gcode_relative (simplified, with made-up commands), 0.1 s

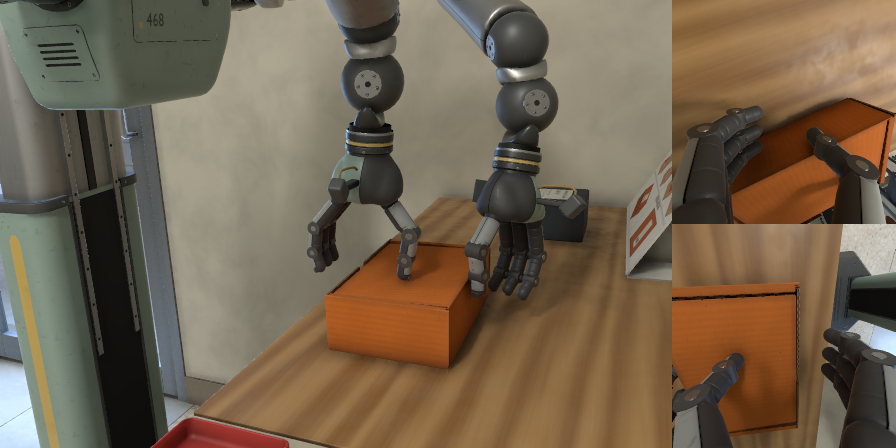R 393 -17 855, -9 -1 -100, -100 1 9, 91, tips 0 -57 144, 23 53 147, 0 52 147, -23 52 147. L 559 31 821, -11 -23 -97, -43 -86 26, 51, tips 0 35 145, 23 -33 147, 0 -33 147, -23 -33 147. Base. Camera 662 -759 1135, -37 89 -28, 93 37 -5

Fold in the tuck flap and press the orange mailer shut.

T1 G91 G1 X0.1 Y0.0 Z4.0 A0.0 B0.0 C0.0 S85.6
T2 G91 G1 X4.6 Y2.6 Z7.0 A0.0 B0.0 C0.5 S40.4
T2 M100 (thumb) 0.0 -4.0 0.0
T2 M100 (index) 0.0 4.0 0.0
T2 M100 (middle) 0.0 4.0 0.0
T2 M100 (ring) 0.0 3.0 0.0
